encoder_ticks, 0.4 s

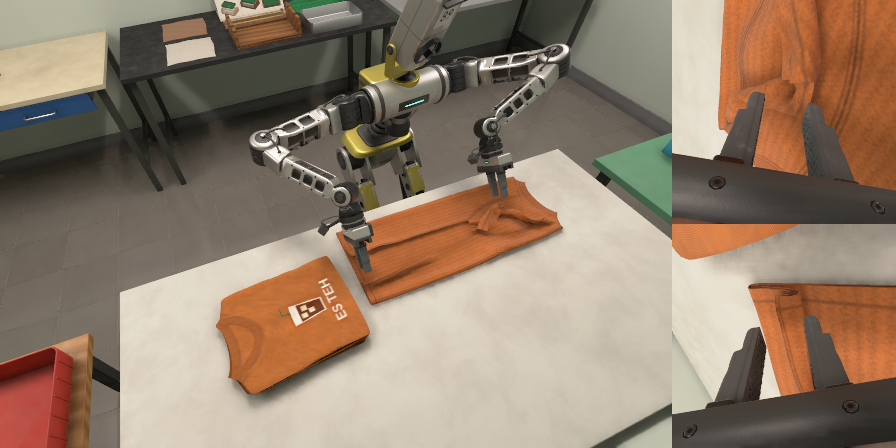R joints 108 84 -113 116 -120 53 -42, 489 -395 61, 65 -6 -76, -75 6 -65, 32. L joints 118 36 -122 129 54 -65 10, 458 113 74, 66 -5 -75, -75 6 -66, 32. Torso joints 287. Base. Camera 950 -677 912, -58 25 -78, 45 89 -4
3273,3003,761,3367,685,2654,1566,32,3388,2460,662,3514,2657,1308,2158,32,287,0,0,2048

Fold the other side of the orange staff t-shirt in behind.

3333,2909,738,3257,882,2767,1466,32,3419,2447,688,3411,2915,1338,1972,32,288,0,0,2048
